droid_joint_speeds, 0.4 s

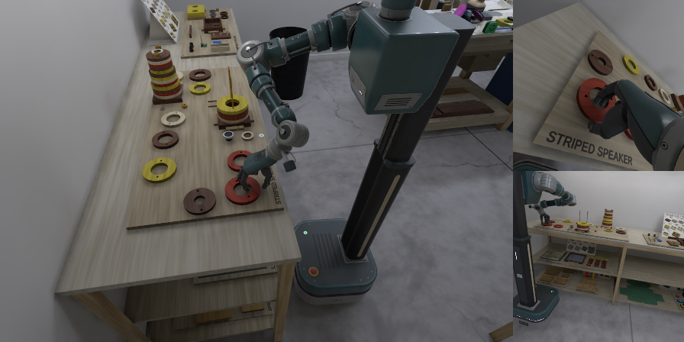R joints 72 9 -110 113 29 -92 115, 400 111 900, 1 0 -100, 100 -1 1, 39, tips 15 20 124, 23 74 126, 6 74 125, -10 40 66, -21 39 60. Torso joints 787. Base. Camera 424 720 1584, -3 -70 -71, -100 6 -1

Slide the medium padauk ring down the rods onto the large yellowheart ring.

[-0.04, 0.00, -0.03, -0.05, -0.04, 0.03, 0.00, 0.72, 0.000, 0.001, 0.001, 0.000, -0.009, 0.000, 0.000, -0.004, -0.001, 0.000, 0.000, 0.000, 0.000, 0.000, 0.000, 0.000, 0.000, 0.000, 0.000]
